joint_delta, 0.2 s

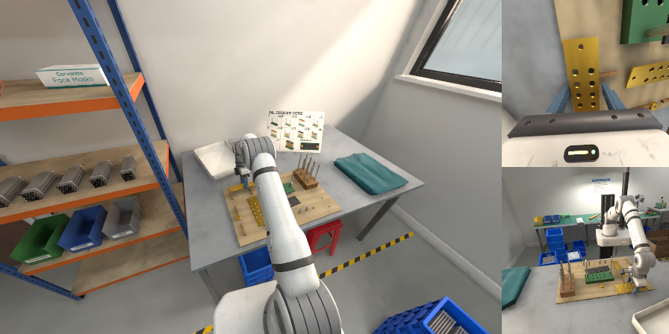R joints -2 60 66 -2 68 -95, 690 19 849, -25 -4 -97, -96 -13 26, 64. Torso joints 518. Base. Camera 7 132 1559, 75 -17 -64, -22 -98 0

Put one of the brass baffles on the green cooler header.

R500501499500501500479 B500500500
